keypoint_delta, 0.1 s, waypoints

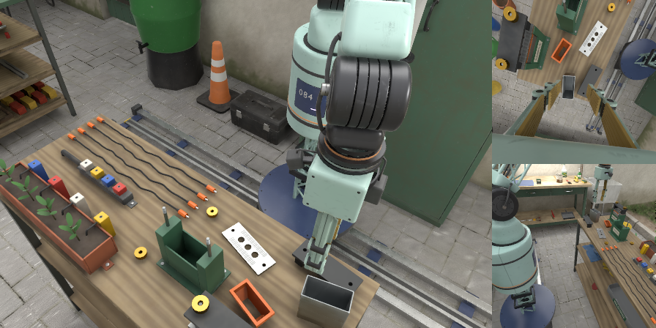R 143 608 399, -1 100 2, 44 -2 90, 70. Base. Camera 1695, 0 71 71, 100 0 0

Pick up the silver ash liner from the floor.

R516562480506499492496502496
